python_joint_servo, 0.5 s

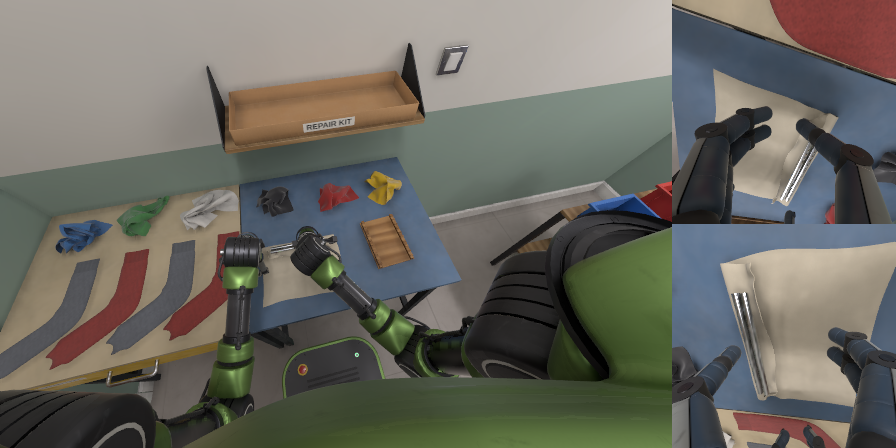R joints -38 -5 116 -30 -71 -142, 456 -13 857, 17 0 -99, -99 2 -17, 96, tips 0 -57 145, 12 56 146, -12 56 146. L joints -15 -8 122 -17 -78 -156, 453 154 862, 0 0 -100, 98 20 0, 26, tips 0 22 145, 12 -21 146, -12 -21 147. Torso joints 613. Base. Camera 99 -16 1604, 51 -12 -85, -23 -97 0
right.servo_j([-0.659, -0.085, 2.024, -0.522, -1.240, -2.474])
right.gripper.move(0.096)
right.move_thumb(0.000, -0.057, 0.145)
right.move_index(0.012, 0.056, 0.146)
right.move_middle(-0.012, 0.056, 0.146)
left.servo_j([-0.262, -0.137, 2.137, -0.296, -1.366, -2.716])
left.gripper.move(0.026)
left.move_thumb(0.000, 0.022, 0.145)
left.move_index(0.012, -0.021, 0.146)
left.move_middle(-0.012, -0.021, 0.147)
torso.move(0.613)
base.move(0.000, 0.000, 0.000)

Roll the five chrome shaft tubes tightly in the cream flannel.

right.servo_j([-0.674, -0.133, 2.076, -0.515, -1.293, -2.457])
right.gripper.move(0.054)
right.move_thumb(0.000, -0.034, 0.145)
right.move_index(0.012, 0.033, 0.147)
right.move_middle(-0.012, 0.034, 0.147)
left.servo_j([-0.334, -0.188, 2.171, -0.319, -1.362, -2.680])
